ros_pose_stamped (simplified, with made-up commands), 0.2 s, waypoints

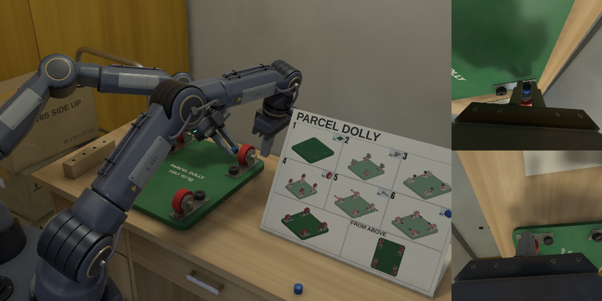R 639 -262 837, 0 20 -98, -100 0 0, 0. L 639 -152 810, 20 -59 -78, 97 0 25, 17. Base. Camera -411 -912 1550, 70 52 -50, 59 -81 -2
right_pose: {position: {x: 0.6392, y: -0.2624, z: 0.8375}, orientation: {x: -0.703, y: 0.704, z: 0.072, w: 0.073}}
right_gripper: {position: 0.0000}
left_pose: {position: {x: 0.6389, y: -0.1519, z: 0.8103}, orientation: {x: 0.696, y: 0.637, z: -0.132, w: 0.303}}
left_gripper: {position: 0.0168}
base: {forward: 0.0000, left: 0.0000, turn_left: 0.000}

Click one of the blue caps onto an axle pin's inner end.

right_pose: {position: {x: 0.6389, y: -0.2606, z: 0.8345}, orientation: {x: -0.703, y: 0.704, z: 0.072, w: 0.073}}
right_gripper: {position: 0.0005}
left_gripper: {position: 0.0005}
